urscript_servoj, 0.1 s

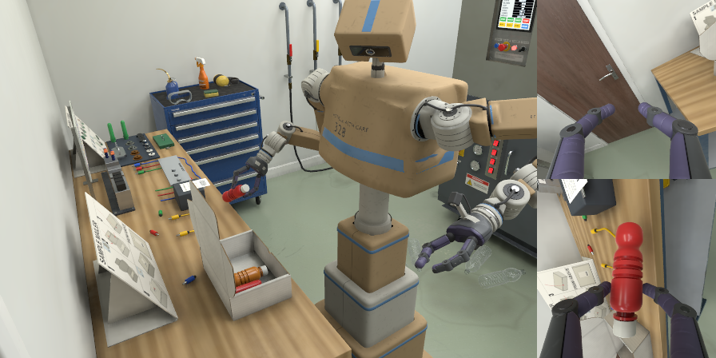R joints -25 5 50 128 -68 -34 -122, 304 -419 99, 76 2 -65, -63 28 -73, 40, tips 0 -28 146, 0 28 146. L joints 62 127 -114 144 30 -9 131, 311 477 322, 96 -1 -29, -14 -89 -43, 32, tips 0 25 146, 0 -24 147. Torso joints 630. Base. Camera 884 895 865, -42 -78 -45, -86 51 -7
servoj([-0.4429, 0.0888, 0.8717, 2.2276, -1.1843, -0.5952, -2.1374]) # right
rq_move(175) # right
set_thumb([0.000, -0.028, 0.146]) # right
set_index([0.000, 0.028, 0.146]) # right
servoj([1.0842, 2.2142, -1.9922, 2.5157, 0.5267, -0.1656, 2.2842]) # left
rq_move(190) # left
set_thumb([0.000, 0.025, 0.146]) # left
set_index([0.000, -0.024, 0.147]) # left
set_torso([0.630])
set_base([0.000, 0.000, 0.0000])

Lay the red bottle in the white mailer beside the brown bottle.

servoj([-0.3585, 0.1387, 0.7111, 2.2253, -1.1983, -0.6697, -2.2175]) # right
rq_move(205) # right
set_thumb([0.000, -0.019, 0.144]) # right
set_index([0.000, 0.015, 0.143]) # right
set_base([0.000, 0.000, -0.0006])
